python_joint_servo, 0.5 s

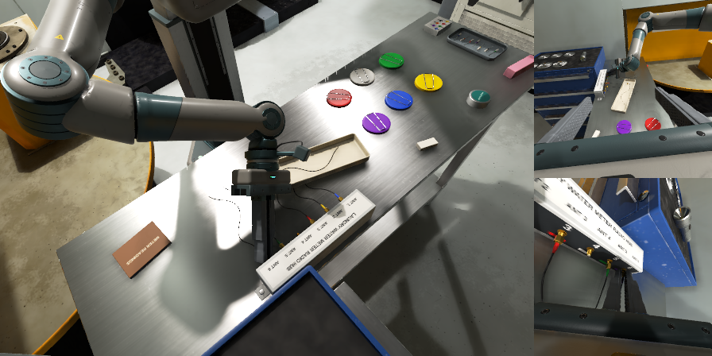R joints 91 41 -118 106 -150 92 65, 720 -393 33, 60 -60 -53, -5 -69 72, 7. L joints 59 32 -18 86 -69 96 -41, 646 163 292, -6 -92 -38, -100 4 5, 128. Torso joints 673. Camera 901 -471 600, -46 30 -84, 67 74 -10
right.servo_j([1.583, 0.720, -2.055, 1.851, -2.614, 1.612, 1.140])
right.gripper.move(0.007)
left.servo_j([1.032, 0.553, -0.307, 1.495, -1.212, 1.677, -0.723])
left.gripper.move(0.128)
torso.move(0.673)

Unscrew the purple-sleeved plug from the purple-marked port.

right.servo_j([1.510, 1.119, -1.793, 1.826, -2.201, 0.753, 1.159])
right.gripper.move(0.022)
left.servo_j([1.025, 0.552, -0.307, 1.493, -1.215, 1.676, -0.731])
torso.move(0.677)
